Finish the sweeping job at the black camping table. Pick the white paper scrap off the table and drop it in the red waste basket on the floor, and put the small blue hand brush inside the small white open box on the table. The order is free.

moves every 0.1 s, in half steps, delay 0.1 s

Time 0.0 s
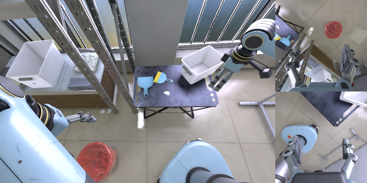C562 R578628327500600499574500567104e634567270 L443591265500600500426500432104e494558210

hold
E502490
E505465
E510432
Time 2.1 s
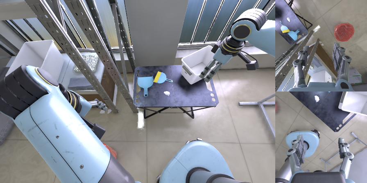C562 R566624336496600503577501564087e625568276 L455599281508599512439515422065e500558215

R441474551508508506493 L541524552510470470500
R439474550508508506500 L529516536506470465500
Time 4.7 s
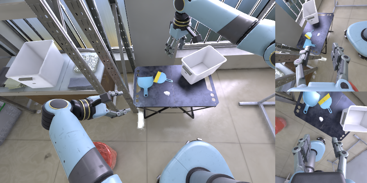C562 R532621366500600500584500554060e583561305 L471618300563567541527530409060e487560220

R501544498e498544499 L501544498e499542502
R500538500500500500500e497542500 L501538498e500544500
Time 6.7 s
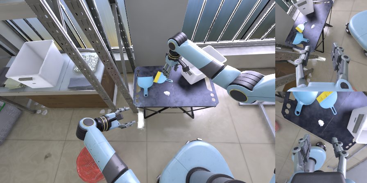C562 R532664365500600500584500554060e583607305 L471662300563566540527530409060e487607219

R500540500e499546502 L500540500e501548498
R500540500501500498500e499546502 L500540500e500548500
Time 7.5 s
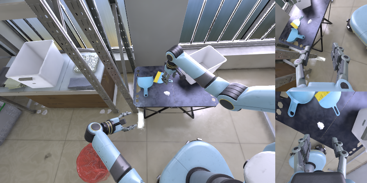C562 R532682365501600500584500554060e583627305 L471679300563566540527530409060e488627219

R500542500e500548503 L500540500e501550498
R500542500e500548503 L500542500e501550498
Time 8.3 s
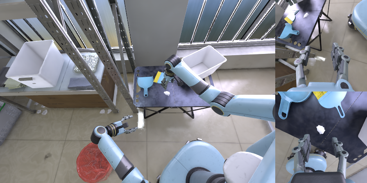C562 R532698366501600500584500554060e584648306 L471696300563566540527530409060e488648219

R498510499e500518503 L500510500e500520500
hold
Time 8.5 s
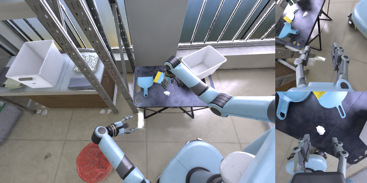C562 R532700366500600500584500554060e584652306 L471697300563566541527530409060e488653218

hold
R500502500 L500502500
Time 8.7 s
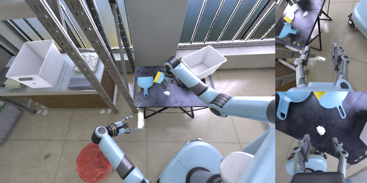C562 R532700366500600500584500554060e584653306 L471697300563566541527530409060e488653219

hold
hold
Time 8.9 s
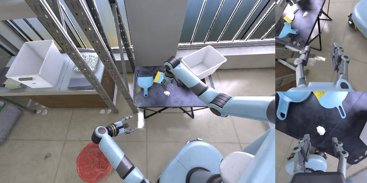C562 R532700366501600500584500554060e584652306 L471697300563566541527530409060e488653219

R501516498499498502500
R501536498500496503500
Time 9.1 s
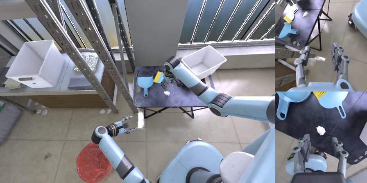C562 R531700366500600500584500554060e583652306 L471697300563566541527530409060e488653219

R504556498500494500500
R504566498500492500500
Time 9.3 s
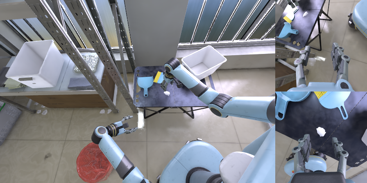C562 R532705366500600500583500555060e584653306 L471697300563566540527530409060e488653219

R504566498500492500500
R502558497502492501500
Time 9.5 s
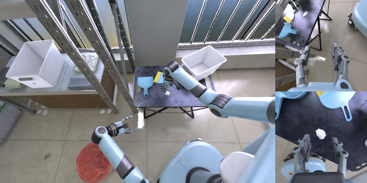C562 R532712365500600499582500558060e584653305 L471697300563566541527530409060e488653219

R501542498
R501528498502496501500
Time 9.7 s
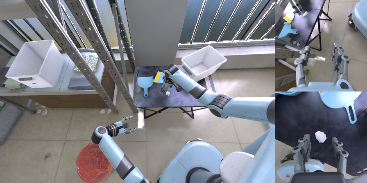C562 R532718365500600500580500560060e584653305 L471697300563566540527530409060e488653219

R503512500
hold
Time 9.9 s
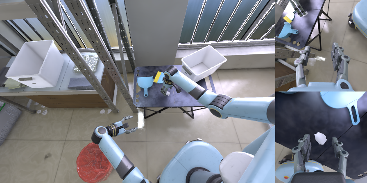C562 R532721365500600500579500561060e583653305 L471697300563566540527530409060e488653219

hold
hold
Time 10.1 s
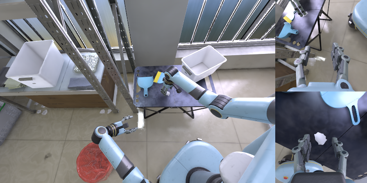C562 R532721365499600500579500561060e584653304 L471697300563566540527530409060e488653219

R500502500
R497504500
R497506500
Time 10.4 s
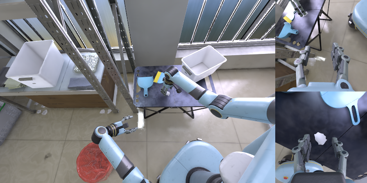C562 R532721365499600500579500561060e584653304 L471697300563566540527530409060e488653219

R497508500
R499510502498502499500
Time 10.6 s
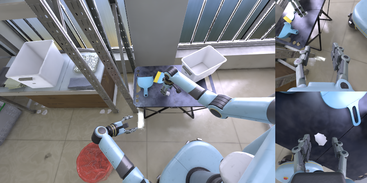C562 R532722365499600500579500561060e583653305 L471698300563566540527530409060e488653219

R497508500
R497506500500500500500
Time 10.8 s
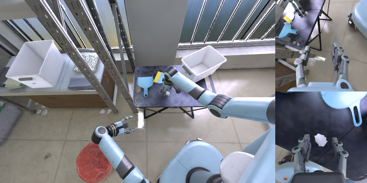C562 R532723365500600500580500561060e583653305 L471698300563566540527530409060e488653219

R498506503
R498508503
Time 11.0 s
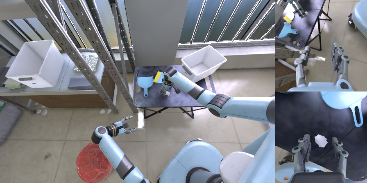C562 R532724365500600500580500560060e582652305 L471698300563566540527530409060e488653219

R498508503
R496506505
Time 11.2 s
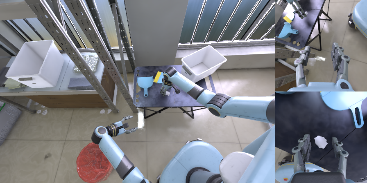C562 R531725366500600500580500561060e582652306 L471698300563566540527530409060e488653219

R498508503
R498508503
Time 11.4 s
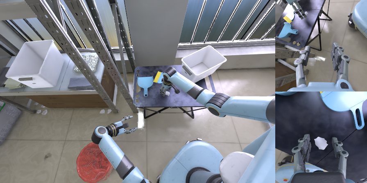C562 R531725366500600500580500561060e581651306 L471698300563566540527530409060e488653219

R498508503
R498504503
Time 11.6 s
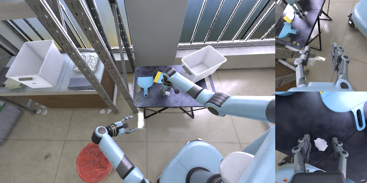C562 R531726367500600500580500561060e580651307 L471698300563566540527530409060e488653219

R501498498
R501498498
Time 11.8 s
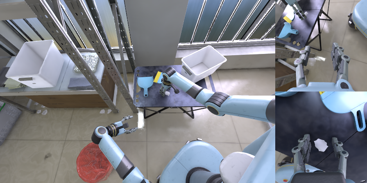C562 R531726367500600499580500561060e580651307 L471697300563566541527530409060e488653219

hold
hold
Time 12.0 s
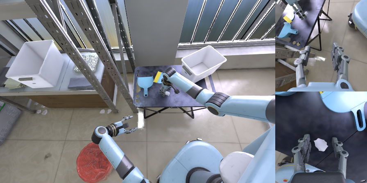C562 R531726367500600500580500561060e580651307 L471698300563566540527530409060e488653219

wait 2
R500500500500500500460
R500500500500500500460
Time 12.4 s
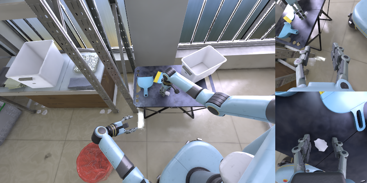C562 R531726367500600500580500561060e580651307 L471698300563566541527530409060e488653219

R500498500500500500460
R503500500500500500460
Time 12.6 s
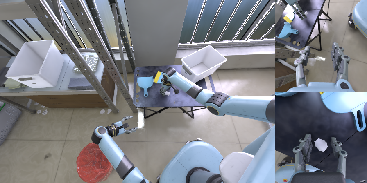C562 R530726367500600500580500561049e580651307 L471697300563566541527530409060e488653219

R503500500500500500465
R500500500
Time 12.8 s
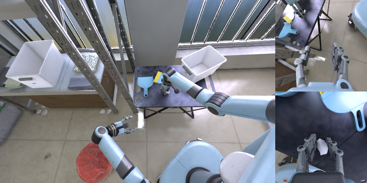C562 R531726367500600500580500561021e580651307 L471698300563566540527530409060e488653219

hold
hold
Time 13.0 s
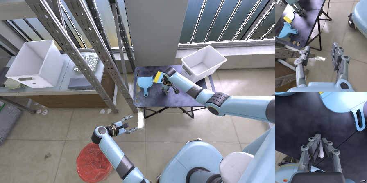C562 R531726367500600499580500561002e580651307 L471698300563566540527530409060e488653219

R500496500
R500490500
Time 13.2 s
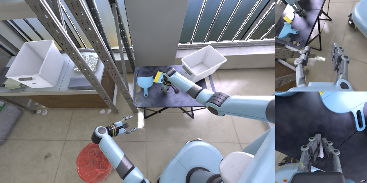C562 R531726367500600500580500561002e580651307 L471698300563566540527530409060e488653219

R501480498
R501468498
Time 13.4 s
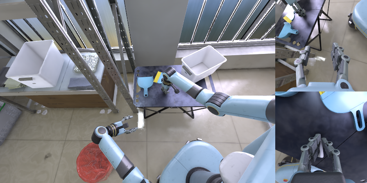C562 R531725367500600500580500561002e580651307 L471698300563566540527530409060e488653219

R501460498
R500462500
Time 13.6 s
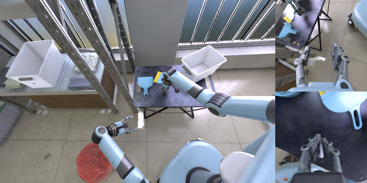C562 R531722367500600500580500561002e581652306 L471698300563566540527530409060e488653219

R500470500
R500484500
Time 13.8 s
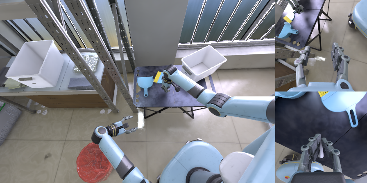C562 R531718367500600500580500561002e582652306 L471698300563566540527530409060e488653219

hold
hold
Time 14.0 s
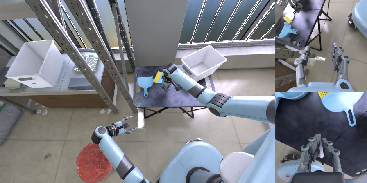C562 R531716367500600500580500561002e582652306 L471698300563566540527530409060e488653219

hold
R484496488500506500500 L506498509504496498500
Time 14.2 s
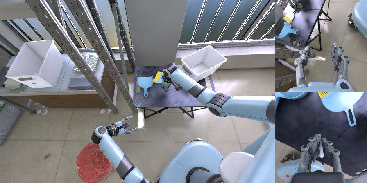C562 R531716367500600499580500561002e582652306 L471698300563566540527530409060e488653219

R465492477497514500500 L511498518506490495497
R444488464494524498500 L517498527510484490500
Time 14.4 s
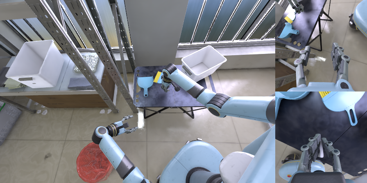C562 R528716365500600499581501558002e581652306 L471697302563565543529531410060e488653219

R431488455491530499500 L520498534514482488495
R417486447490538500500 L522500541517478487500
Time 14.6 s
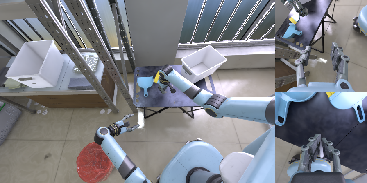C562 R522715361500600497587501550002e577651305 L473697305563561549536533413055e490654218

R416486446487544501500 L524502545518476486497
R430488454484552501500 L526504546516474485500
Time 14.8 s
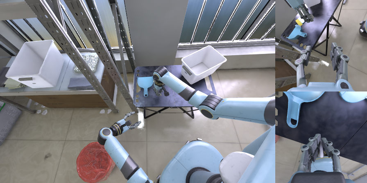C562 R513713356500600493593503537002e571649303 L476698309561555557544536418053e492655218

R449492465483558500500 L526508546513474482500
R462494475483562500500 L529512546507474473500
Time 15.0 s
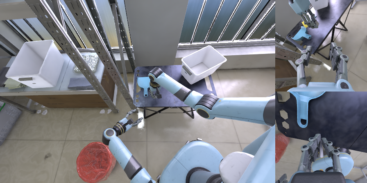C562 R507713351498599488598504518002e565647303 L478698314559548565554537424052e495656218

R468496479483562500500 L526514546499474464500
R471496482484560501500 L528516547492472460500
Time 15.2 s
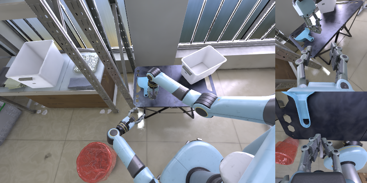C562 R503712349495598482600504496001e563645304 L481700319557541571564532430052e497656218

R475498484484558501500 L526518546489474460500
R479498488486552499500 L523520539491478464500
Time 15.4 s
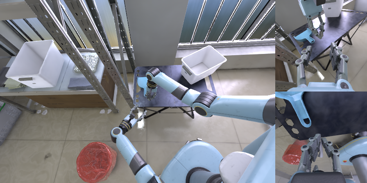C562 R500712347491597478597503474001e562644305 L484702324556535575574519436052e498655221

R484498491488542499500 L518518533494482471500
R490498493492530501500 L514514522495486479500
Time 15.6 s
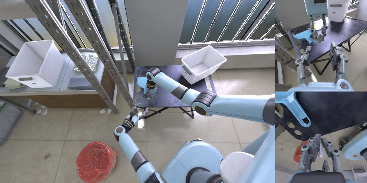C562 R498712346487596475590501457001e562643305 L486704328554530578581508441052e498654224

R494498495494520501500 L509508514497490488500
hold
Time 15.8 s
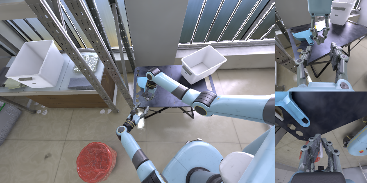C562 R497712345485595474586500449001e562644305 L488705330553528580583501445052e498653226

R498498499 L500500503498498499500
hold
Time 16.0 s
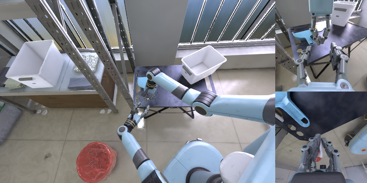C562 R496712345484595474584499446001e562644305 L488705330552528581584500446052e498653226

hold
L509502511
